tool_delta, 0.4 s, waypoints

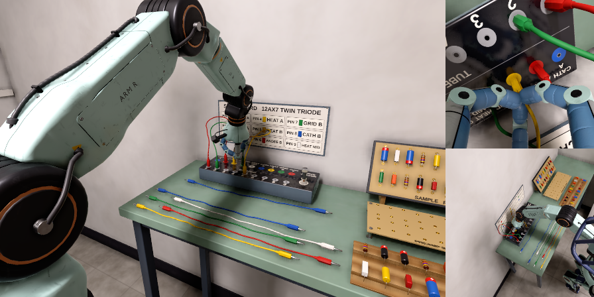R 35 345 879, -4 94 34, -10 -34 93, 0, tips 0 -6 131, 10 3 133, -6 4 133. Base. Camera 428, -1 34 94, 100 3 0

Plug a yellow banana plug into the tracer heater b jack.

R500500476500500500518t500491502i505507499m490506499 B500500500
